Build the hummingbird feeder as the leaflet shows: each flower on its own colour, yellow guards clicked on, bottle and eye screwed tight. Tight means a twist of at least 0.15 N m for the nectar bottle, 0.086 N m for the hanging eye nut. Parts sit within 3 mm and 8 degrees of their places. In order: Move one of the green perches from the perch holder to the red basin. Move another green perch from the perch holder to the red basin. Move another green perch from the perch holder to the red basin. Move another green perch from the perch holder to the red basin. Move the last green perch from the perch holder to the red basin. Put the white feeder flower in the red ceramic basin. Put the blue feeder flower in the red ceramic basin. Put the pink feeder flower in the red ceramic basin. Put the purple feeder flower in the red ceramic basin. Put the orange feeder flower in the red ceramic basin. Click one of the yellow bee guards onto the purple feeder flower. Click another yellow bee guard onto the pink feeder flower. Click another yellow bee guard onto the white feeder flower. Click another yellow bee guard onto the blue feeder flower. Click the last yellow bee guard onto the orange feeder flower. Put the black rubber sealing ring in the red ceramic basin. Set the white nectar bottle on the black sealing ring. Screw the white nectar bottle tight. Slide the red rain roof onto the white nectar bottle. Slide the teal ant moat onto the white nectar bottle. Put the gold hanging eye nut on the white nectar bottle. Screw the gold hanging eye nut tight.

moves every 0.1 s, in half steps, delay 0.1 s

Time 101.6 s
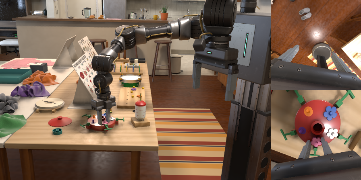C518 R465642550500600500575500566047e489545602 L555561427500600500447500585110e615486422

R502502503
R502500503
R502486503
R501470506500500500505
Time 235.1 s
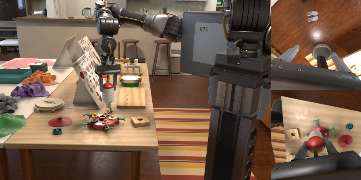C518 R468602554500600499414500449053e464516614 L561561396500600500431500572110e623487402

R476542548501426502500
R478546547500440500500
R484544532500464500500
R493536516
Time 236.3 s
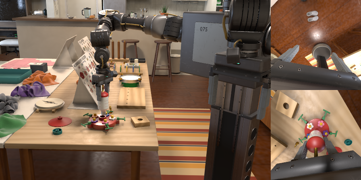C518 R462616564500600500450500413053e466524621 L561561396500600500431500572110e623487402

hold
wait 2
R503500501
hold
R503498501
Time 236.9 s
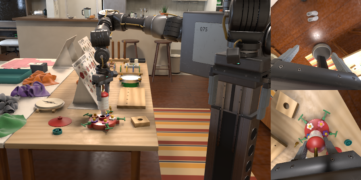C518 R463615564500600500450500413053e466524621 L561561396500600500431500572110e623487402

hold
hold
hold
R499508498
R495514496
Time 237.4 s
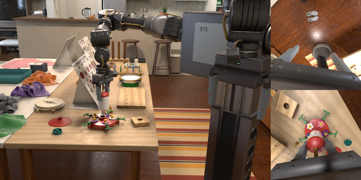C518 R463615564500600500450500413053e466524621 L561561396500600500431500572110e623487402

R495514496
R497510499
R501510502
R504510503
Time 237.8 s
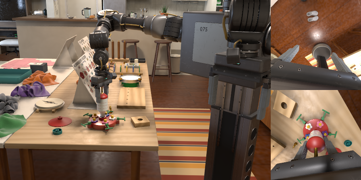C518 R461618563500600500450500413053e465525620 L561561396500600500431500572110e623487402

hold
hold
hold
R501504502500546500500
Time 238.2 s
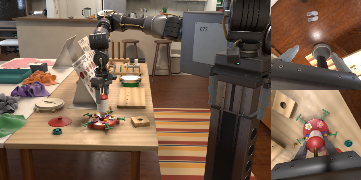C518 R462619563500600500450500413053e465525620 L561561396500600500431500572110e623487402

R501504502500594500500
R501504502500618500500e493500483
R501504502500620500500
R501504502500620500500
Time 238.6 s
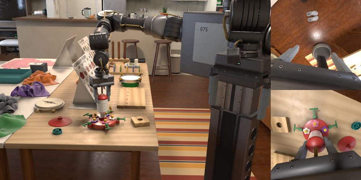C518 R462619563500600500409500459053e465525620 L561561396500600500431500572110e623487402

R501504502500620500500e492496482
R501504502500622500500
R501504502500620500500
R501504502500622500500
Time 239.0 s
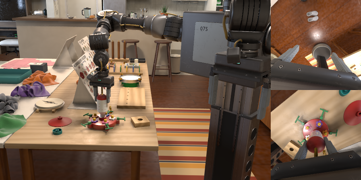C518 R461619563500600500408500540053e465525619 L561561396500600500431500572110e623486402

R501504502498620501500
R501504502498618501500e495498487
R501504502497620499500
R501504502497620499500
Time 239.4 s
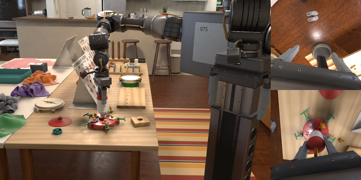C518 R461619563500600500480500598053e465526620 L561561396500600500431500572110e623487402

R501504502497620499500
R501504502497622499500
R501504502498620501500e495500491
R501504502498618501500
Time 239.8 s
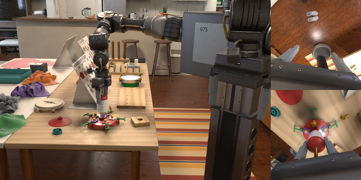C518 R461619563500600500560500580053e465527620 L561561396500600500431500572110e623487402

R501504502498618501500
R503504501498620501500e495498491
R503504501498622501500
R503504501498620501500
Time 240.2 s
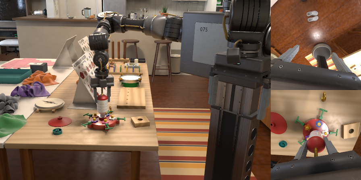C518 R462619563500600500600500509053e465527620 L561561396500600500431500572110e623487402

R503504501498620501500
R503504501498620501500e495498491
R503504501498620501500
R503504501499620503500
